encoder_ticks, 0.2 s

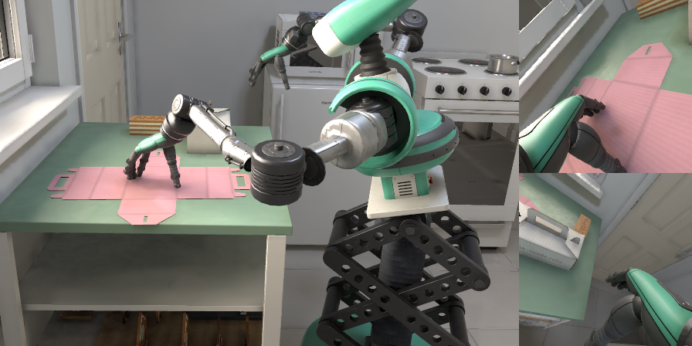R joints 51 123 -19 129 107 -54 29, 439 -348 149, 0 0 -100, 100 0 0, 96, tips 15 -12 123, 21 106 124, 4 106 125, -13 107 122, -28 104 102. L joints 89 65 -70 113 63 -66 37, 582 221 15, 2 0 -100, -98 22 -2, 96, tips 15 13 123, 21 -106 124, 4 -108 125, -13 -107 122, -28 -104 102. Torso joints 135. Base. Camera 56 1357 506, 22 -91 -36, -97 -24 4
2623,3450,1837,3519,3261,1428,2379,96,15,-12,123,21,106,124,4,106,125,-13,107,122,-28,104,102,3064,2786,1257,3330,2770,1294,2468,96,15,13,123,21,-106,124,4,-108,125,-13,-107,122,-28,-104,102,135,0,0,2048

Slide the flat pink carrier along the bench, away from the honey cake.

2622,3450,1840,3519,3260,1428,2380,96,15,-12,123,21,106,124,4,106,125,-13,107,122,-28,104,102,3045,2864,1265,3443,2740,1246,2592,96,15,12,123,21,-106,124,3,-100,127,-13,-107,122,-28,-104,102,135,0,0,2048
